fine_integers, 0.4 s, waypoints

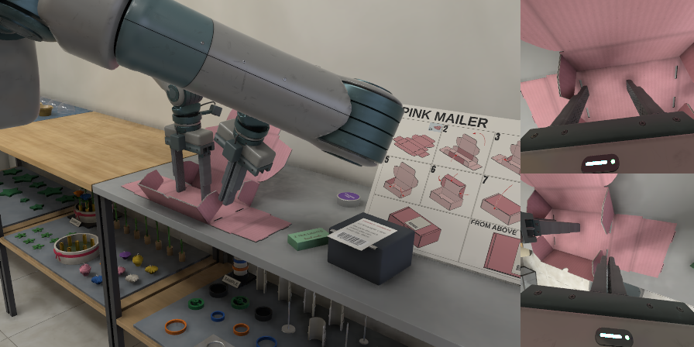R 500 -125 65, 3 41 -91, 0 -91 -41, 4. L 557 52 15, 6 0 -100, 1 -100 0, 84. Base. Camera -244 -877 492, 71 62 -33, 66 -75 1
50007,-12492,6509,-27184,86,-474,403,55680,5232,1513,-31390,-115,-905,8390,0,0,0

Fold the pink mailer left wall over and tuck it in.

51447,-13084,9675,-27080,3713,250,2891,55603,5162,-330,-31369,-98,-1012,8400,6,-3,0
